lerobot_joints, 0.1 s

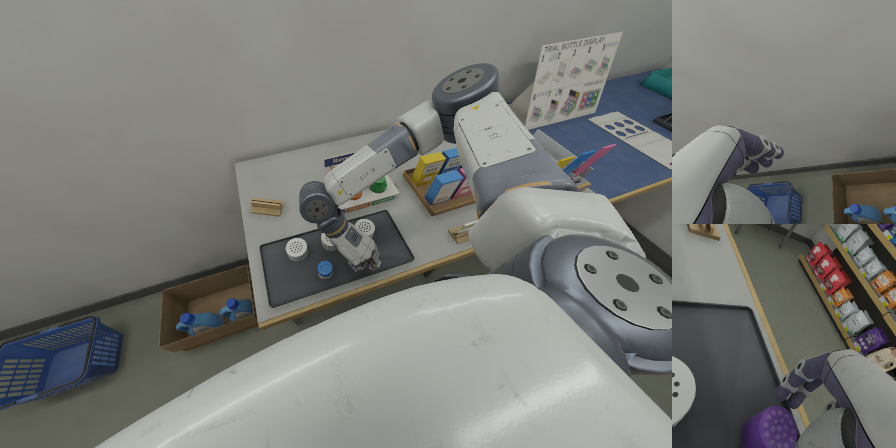R joints 89 34 -120 117 -78 89 44, 317 -195 45, 0 0 -100, -81 -59 0, 54, tips 15 13 125, 24 81 126, 7 82 125, -10 40 66, -21 39 59. L joints 129 68 -84 123 -91 108 -109, 420 306 451, 0 0 -100, -93 -36 0, 96, tips 15 12 123, 21 -106 124, 4 -106 125, -13 -107 122, -28 -104 102. Torso joints 756. Base. Head -26 57. Camera 113 -31 604, 49 -24 -84, -44 -90 0
{"right_j1.pos": 88.5, "right_j2.pos": 34.4, "right_j3.pos": -120.3, "right_j4.pos": 117.2, "right_j5.pos": -78.5, "right_j6.pos": 88.9, "right_j7.pos": 44.2, "right_grip.pos": 57, "right_thumb_x.pos": 15.1, "right_thumb_y.pos": 12.7, "right_thumb_z.pos": 124.6, "right_index_x.pos": 23.6, "right_index_y.pos": 81.5, "right_index_z.pos": 125.6, "right_middle_x.pos": 6.7, "right_middle_y.pos": 82.4, "right_middle_z.pos": 125.2, "right_ring_x.pos": -9.9, "right_ring_y.pos": 39.8, "right_ring_z.pos": 65.6, "right_little_x.pos": -21.5, "right_little_y.pos": 38.9, "right_little_z.pos": 59.4, "left_j1.pos": 128.9, "left_j2.pos": 67.9, "left_j3.pos": -84.1, "left_j4.pos": 123.3, "left_j5.pos": -91.0, "left_j6.pos": 107.6, "left_j7.pos": -108.7, "left_grip.pos": 100, "left_thumb_x.pos": 15.0, "left_thumb_y.pos": 12.0, "left_thumb_z.pos": 123.1, "left_index_x.pos": 21.1, "left_index_y.pos": -105.7, "left_index_z.pos": 124.2, "left_middle_x.pos": 4.0, "left_middle_y.pos": -106.2, "left_middle_z.pos": 125.3, "left_ring_x.pos": -12.6, "left_ring_y.pos": -106.9, "left_ring_z.pos": 121.5, "left_little_x.pos": -28.2, "left_little_y.pos": -104.4, "left_little_z.pos": 102.2, "t1.pos": 756.2, "forward.pos": 0.0, "left.pos": 0.0, "turn_left.pos": 0.0, "pan.pos": -26.1, "tilt.pos": 57.0}

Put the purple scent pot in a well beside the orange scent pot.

{"right_j1.pos": 88.3, "right_j2.pos": 34.4, "right_j3.pos": -120.4, "right_j4.pos": 117.1, "right_j5.pos": -78.7, "right_j6.pos": 88.7, "right_j7.pos": 44.1, "right_grip.pos": 48, "right_thumb_x.pos": 15.1, "right_thumb_y.pos": 20.7, "right_thumb_z.pos": 123.6, "right_index_x.pos": 23.6, "right_index_y.pos": 75.5, "right_index_z.pos": 124.6, "right_middle_x.pos": 6.7, "right_middle_y.pos": 79.4, "right_middle_z.pos": 124.2, "right_ring_x.pos": -9.9, "right_ring_y.pos": 40.8, "right_ring_z.pos": 63.6, "right_little_x.pos": -21.5, "right_little_y.pos": 38.9, "right_little_z.pos": 57.4, "left_j1.pos": 128.9, "left_j2.pos": 67.9, "left_j3.pos": -84.1, "left_j4.pos": 123.3, "left_j5.pos": -91.0, "left_j6.pos": 107.6, "left_j7.pos": -108.7, "left_grip.pos": 100, "left_thumb_x.pos": 15.0, "left_thumb_y.pos": 12.0, "left_thumb_z.pos": 123.1, "left_index_x.pos": 21.1, "left_index_y.pos": -105.6, "left_index_z.pos": 124.2, "left_middle_x.pos": 4.0, "left_middle_y.pos": -106.2, "left_middle_z.pos": 125.3, "left_ring_x.pos": -12.6, "left_ring_y.pos": -106.9, "left_ring_z.pos": 121.5, "left_little_x.pos": -28.2, "left_little_y.pos": -104.4, "left_little_z.pos": 102.2, "t1.pos": 756.1, "forward.pos": -0.1, "left.pos": -0.2, "turn_left.pos": 0.0, "pan.pos": -26.1, "tilt.pos": 57.0}
